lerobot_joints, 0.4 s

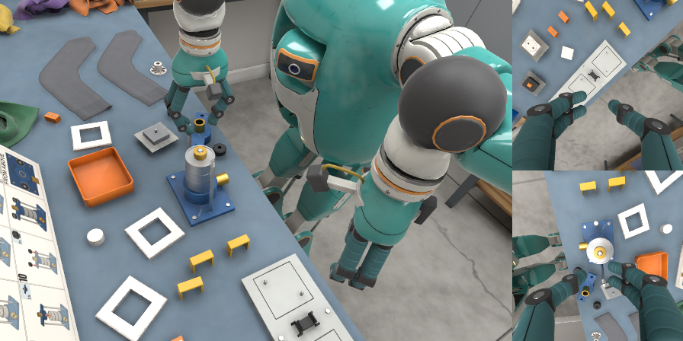R joints 115 26 -73 96 101 -91 96, 381 83 196, -1 -1 -100, 100 -3 0, 30, tips 0 -24 146, 12 23 147, -12 23 147. L joints 6 93 36 120 -75 110 -100, 315 425 242, 0 0 -100, -72 -70 0, 30, tips 0 24 145, 12 -24 147, -12 -24 147. Torso joints 449. Base. Camera 560 542 629, -38 -55 -75, -88 45 12
{"right_j1.pos": 115.2, "right_j2.pos": 26.4, "right_j3.pos": -73.3, "right_j4.pos": 95.8, "right_j5.pos": 100.6, "right_j6.pos": -90.9, "right_j7.pos": 96.1, "right_grip.pos": 24, "right_thumb_x.pos": 0.0, "right_thumb_y.pos": -24.1, "right_thumb_z.pos": 145.6, "right_index_x.pos": 11.5, "right_index_y.pos": 22.7, "right_index_z.pos": 146.8, "right_middle_x.pos": -11.5, "right_middle_y.pos": 22.7, "right_middle_z.pos": 146.9, "left_j1.pos": 6.0, "left_j2.pos": 92.7, "left_j3.pos": 35.6, "left_j4.pos": 120.2, "left_j5.pos": -74.6, "left_j6.pos": 110.1, "left_j7.pos": -100.0, "left_grip.pos": 24, "left_thumb_x.pos": 0.0, "left_thumb_y.pos": 24.0, "left_thumb_z.pos": 145.0, "left_index_x.pos": 11.5, "left_index_y.pos": -23.6, "left_index_z.pos": 146.7, "left_middle_x.pos": -11.5, "left_middle_y.pos": -23.6, "left_middle_z.pos": 146.7, "t1.pos": 448.7, "forward.pos": 0.0, "left.pos": 0.0, "turn_left.pos": 0.0}

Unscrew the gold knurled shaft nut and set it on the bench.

{"right_j1.pos": 116.5, "right_j2.pos": 23.9, "right_j3.pos": -75.0, "right_j4.pos": 92.0, "right_j5.pos": 100.9, "right_j6.pos": -89.3, "right_j7.pos": 103.5, "right_grip.pos": 24, "right_thumb_x.pos": 0.0, "right_thumb_y.pos": -24.0, "right_thumb_z.pos": 145.8, "right_index_x.pos": 11.5, "right_index_y.pos": 23.4, "right_index_z.pos": 147.0, "right_middle_x.pos": -11.5, "right_middle_y.pos": 23.0, "right_middle_z.pos": 147.3, "left_j1.pos": 6.0, "left_j2.pos": 92.7, "left_j3.pos": 35.5, "left_j4.pos": 120.2, "left_j5.pos": -74.6, "left_j6.pos": 110.0, "left_j7.pos": -100.0, "left_grip.pos": 24, "left_thumb_x.pos": 0.0, "left_thumb_y.pos": 25.1, "left_thumb_z.pos": 144.9, "left_index_x.pos": 11.5, "left_index_y.pos": -23.7, "left_index_z.pos": 146.3, "left_middle_x.pos": -11.5, "left_middle_y.pos": -23.7, "left_middle_z.pos": 146.3, "t1.pos": 449.0, "forward.pos": -0.1, "left.pos": 0.2, "turn_left.pos": 0.0}
